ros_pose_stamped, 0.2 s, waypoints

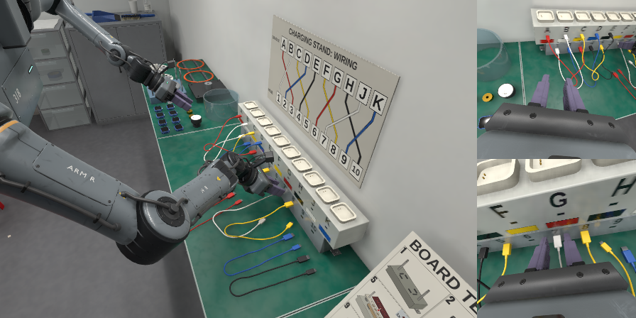R 649 -63 62, 77 1 -64, 1 -100 0, 30. L 464 353 187, 72 -25 -64, -33 -94 0, 30. Base. Camera 294 -663 713, 27 74 -61, 94 -34 1
right_pose: {position: {x: 0.6490, y: -0.0630, z: 0.0623}, orientation: {x: -0.906, y: -0.005, z: -0.423, w: 0.003}}
right_gripper: {position: 0.0300}
left_pose: {position: {x: 0.4641, y: 0.3527, z: 0.1869}, orientation: {x: 0.893, y: -0.153, z: 0.417, w: 0.070}}
left_gripper: {position: 0.0300}
base: {forward: 0.0000, left: 0.0000, turn_left: 0.000}

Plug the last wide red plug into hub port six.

right_pose: {position: {x: 0.5764, y: -0.0577, z: 0.0923}, orientation: {x: -0.907, y: -0.008, z: -0.422, w: 0.006}}
left_pose: {position: {x: 0.4631, y: 0.3519, z: 0.1870}, orientation: {x: 0.893, y: -0.153, z: 0.417, w: 0.070}}
base: {forward: 0.0001, left: 0.0000, turn_left: 0.000}
